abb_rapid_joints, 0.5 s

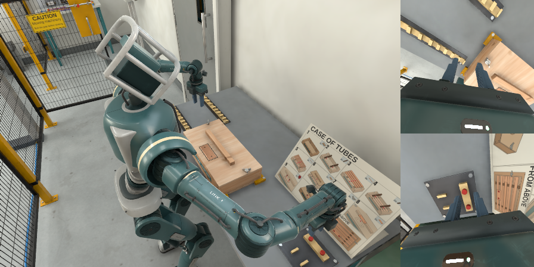R joints 69 71 -80 78 85 -79 -83, 456 -498 78, -1 0 -100, 100 1 -1, 30. L joints 79 70 -75 122 -92 96 -108, 374 297 192, 1 2 -100, 35 -94 -1, 42. Torso joints 392. Base. Camera -36 -741 941, 27 70 -66, 90 -42 -8
T_ROB_R: MoveAbsJ [68.9,70.7,-80.2,78.1,85.4,-79.2,-83.4], vmax, fine, tool0;
T_ROB_R: g_MoveTo 30.1;
T_ROB_L: MoveAbsJ [79.0,70.5,-74.9,122.5,-91.6,96.3,-108.4], vmax, fine, tool0;
T_ROB_L: g_MoveTo 41.6;
Set_torso [391.7];
Set_base [0.0,0.0,0.0];

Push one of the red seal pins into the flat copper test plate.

T_ROB_R: MoveAbsJ [65.7,70.8,-80.8,77.8,85.1,-75.4,-83.1], vmax, fine, tool0;
